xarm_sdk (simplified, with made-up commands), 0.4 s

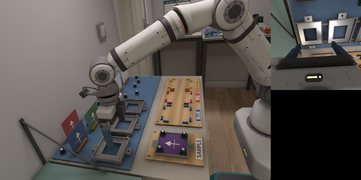R 624 227 88, 0 0 -100, -4 -100 0, 110. Base. Camera 403 676 506, 25 -84 -48, -97 -21 -13
arm.set_servo_cartesian([624.0, 227.0, 87.8, 179.8, -0.1, -2.6])
arm.set_gripper_position(850)
base.move(0.0, 0.0, 0.0)

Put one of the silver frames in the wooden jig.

arm.set_servo_cartesian([648.8, 247.3, 60.9, 180.0, -0.5, -2.5])
base.move(0.2, 0.0, 0.0)
